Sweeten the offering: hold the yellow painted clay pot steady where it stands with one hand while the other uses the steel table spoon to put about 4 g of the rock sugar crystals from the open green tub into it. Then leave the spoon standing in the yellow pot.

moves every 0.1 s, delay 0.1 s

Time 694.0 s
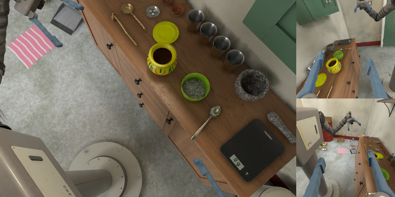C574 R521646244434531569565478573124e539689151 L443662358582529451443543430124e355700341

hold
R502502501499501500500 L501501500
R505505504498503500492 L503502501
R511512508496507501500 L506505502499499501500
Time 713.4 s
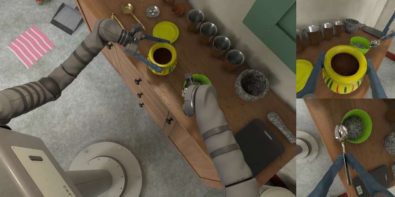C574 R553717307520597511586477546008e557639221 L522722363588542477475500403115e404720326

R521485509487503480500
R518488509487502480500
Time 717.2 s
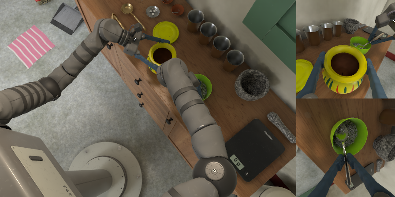C574 R554729320541591498582464544007e547644242 L521722363588542477475500403115e404720326

R506500496511502522500e522520461
R506500497511502522500
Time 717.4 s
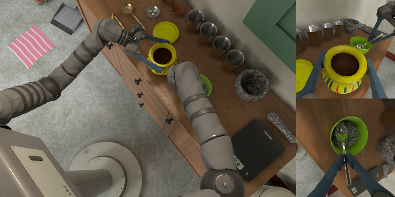C574 R555729319529596503587472541007e551647235 L521722363588542477475500403115e404720326

R507499497511501521500
R509498496513501520500
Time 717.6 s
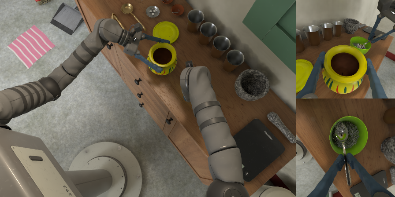C574 R556729319517598508590481539007e553651230 L521722363588542477475500403115e404720326

R511498496515501518500
R512499495517501517500
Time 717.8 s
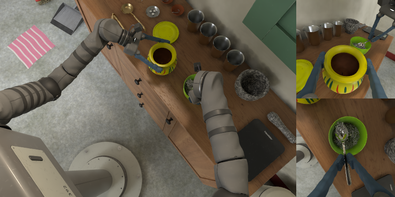C574 R557728318506599515592489537007e556654223 L521722363588542477475500403115e404720326

R512500495518501515500
R509501495519500515500
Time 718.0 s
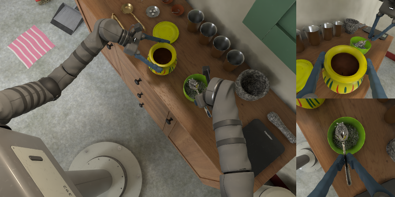C574 R559728317496597524593495536007e558658216 L521722363588542477475500403115e404720326

R507502496520500515500
R505502497520500514500
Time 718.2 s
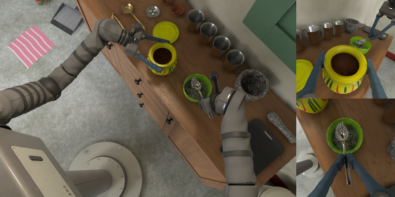C574 R561728316488593534593499536007e558662210 L521722363588542477475500403115e404720326

R503502499517501512500
R502501499513501508500
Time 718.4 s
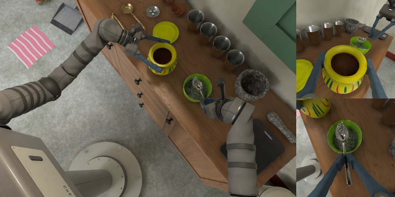C574 R562729316480587544593503536007e558667204 L521722363588542477475500403115e404720326

R501501500507500505500
hold
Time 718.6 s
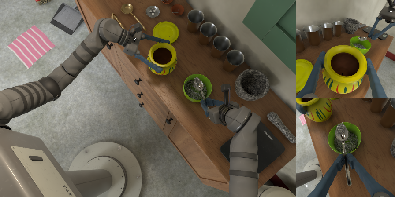C574 R562729316477583551593505535007e558669201 L521722363588542477475500403115e404720326

R500500500501500501500
hold
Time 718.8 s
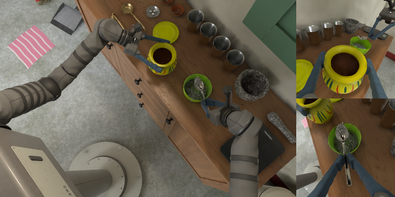C574 R562729316475582552593505536007e558670201 L521722363588542477475500403115e404720326

hold
R500500500
